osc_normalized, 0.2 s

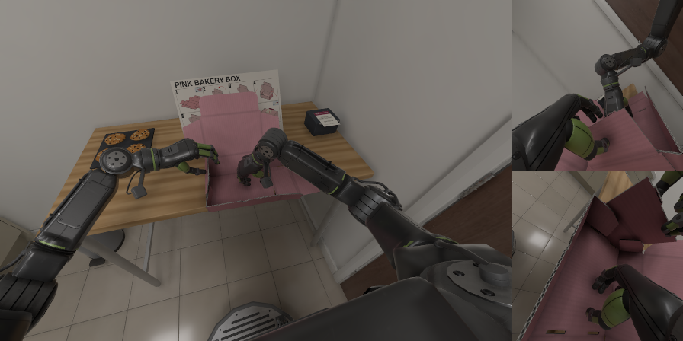R 516 -142 886, 15 -33 -93, 39 89 -25, 34, tips 15 22 124, 24 71 125, 6 71 125, -10 41 66, -22 39 60. L 524 1 1002, 14 -59 -80, -12 79 -60, 38, tips 15 -20 124, 24 -74 126, 6 -73 125, -10 -40 66, -21 -39 60. Base. Head -17 48. Camera 99 -22 1421, 64 -19 -74, -29 -96 0

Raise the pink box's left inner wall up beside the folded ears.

[0.000, 0.000, 0.000, 0.000, 0.000, 0.000, 0.24, 0.000, 0.000, 0.000, 0.000, 0.000, 0.000, 0.000, 0.000, 0.000, 0.000, 0.000, 0.000, 0.000, 0.000, 0.000, 0.000, 0.000, 0.000, 0.000, 0.000, 0.000, 0.23, 0.000, 0.000, 0.000, 0.000, 0.000, 0.000, 0.000, 0.000, 0.000, 0.000, 0.000, 0.000, 0.000, 0.000, 0.000, 0.000, 0.000, 0.000, 0.000, 0.000]
